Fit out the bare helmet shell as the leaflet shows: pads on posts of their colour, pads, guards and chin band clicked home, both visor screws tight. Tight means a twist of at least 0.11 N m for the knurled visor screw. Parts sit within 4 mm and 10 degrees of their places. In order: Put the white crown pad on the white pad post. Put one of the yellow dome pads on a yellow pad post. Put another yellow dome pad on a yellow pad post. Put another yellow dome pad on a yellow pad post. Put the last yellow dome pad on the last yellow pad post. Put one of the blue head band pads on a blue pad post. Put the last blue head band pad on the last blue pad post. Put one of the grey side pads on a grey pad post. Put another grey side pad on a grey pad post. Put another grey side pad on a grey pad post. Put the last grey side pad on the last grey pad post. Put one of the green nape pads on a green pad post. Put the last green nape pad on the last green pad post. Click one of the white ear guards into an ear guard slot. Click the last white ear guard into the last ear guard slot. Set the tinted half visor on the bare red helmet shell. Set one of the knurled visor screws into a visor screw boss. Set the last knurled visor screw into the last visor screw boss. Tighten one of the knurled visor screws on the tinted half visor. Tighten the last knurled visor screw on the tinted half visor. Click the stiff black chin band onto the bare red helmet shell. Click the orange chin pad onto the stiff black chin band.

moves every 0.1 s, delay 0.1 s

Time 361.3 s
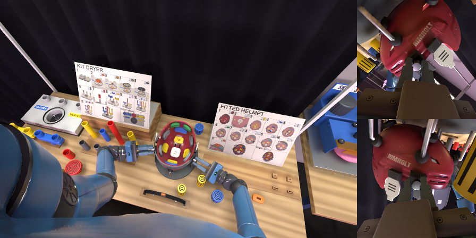C556 R518711329419505558448538423018e555654238 L466708343599507514497419558017e435650282 E514556

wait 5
L500500501
hold
hold
hold
R500501500481501512500 L500500501523502504500
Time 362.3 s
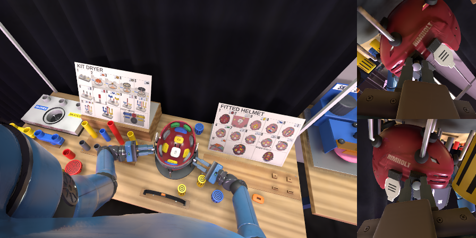C556 R518711329419505558448538424018e555654238 L466708343599507514498419558017e435650283 E514556

R500501500463502525500 L500500501545503507500
R500501500457503530500 L500501500552504507500
R500502500456503530500 L500501500552504507500
R500502500456503530500 L500501500552504508500
R500503500459503527500 L500501500548503507500
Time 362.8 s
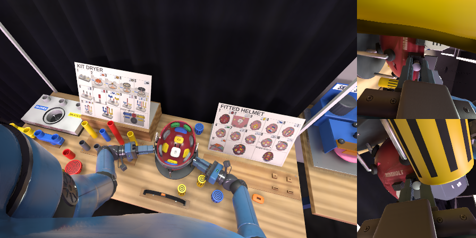C556 R518711329418505557445465424018e555654238 L466708343599507514509401488017e435649283 E514556

R500503501475503516500 L500501500530502504500
R500503501491502505500
hold
L500501500500500501500
hold
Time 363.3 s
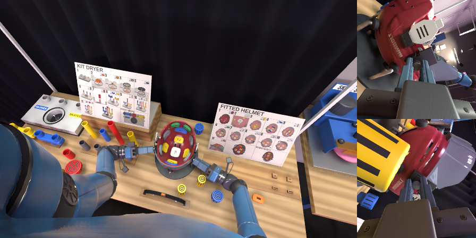C556 R518711330418504557459426447018e555654239 L466708343599507514514418444017e435649284 E514556

hold
R500502500499501498513 L500501500499500500513
hold
hold
hold
